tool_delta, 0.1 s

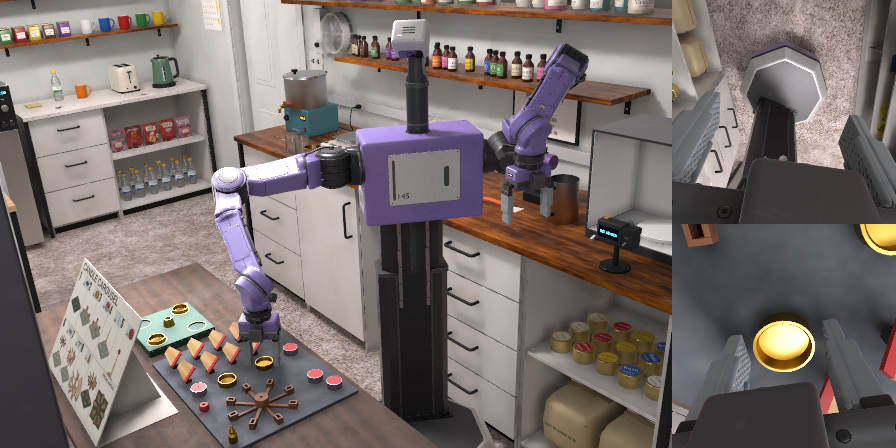R -245 959 1476, 0 100 0, -100 0 10, 58. L 414 630 1529, 0 100 0, -94 0 -34, 94. Base. Camera 987, -2 38 93, 100 7 0

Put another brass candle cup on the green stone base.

R500500500500500500481 L500500500 B500500500
